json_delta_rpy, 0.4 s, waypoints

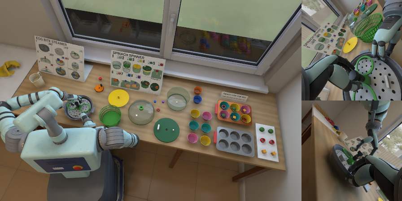R 356 32 39, 37 19 -91, 81 41 42, 3, tips 13 33 104, 19 47 105, 4 49 104. L 445 80 97, -1 2 -100, -42 91 2, 38, tips 12 -14 105, 18 -64 105, 3 -65 105. Base. Camera -298 -378 1354, 51 -6 -86, -6 -100 3

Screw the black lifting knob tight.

{"right": {"position": {"x": 0.1, "y": -0.1, "z": 0.2}, "rotation": {"roll": -0.1, "pitch": 0.1, "yaw": 0.0}, "grip": 0.00, "thumb": {"thumb_x": 2.6, "thumb_y": 21.2, "thumb_z": -10.0}, "index": {"index_x": -2.0, "index_y": -12.7, "index_z": -5.4}, "middle": {"middle_x": 0.2, "middle_y": -4.6, "middle_z": -2.0}}, "left": {"position": {"x": 1.0, "y": -1.0, "z": 1.2}, "rotation": {"roll": -0.6, "pitch": -0.6, "yaw": 54.1}, "grip": 0.45, "thumb": {"thumb_x": 0.0, "thumb_y": -1.6, "thumb_z": 0.0}, "index": {"index_x": 0.0, "index_y": 0.4, "index_z": 0.0}, "middle": {"middle_x": 0.0, "middle_y": 0.3, "middle_z": 0.0}}, "base": {"forward": 0.0, "left": -0.1, "turn_left": 0.0}}
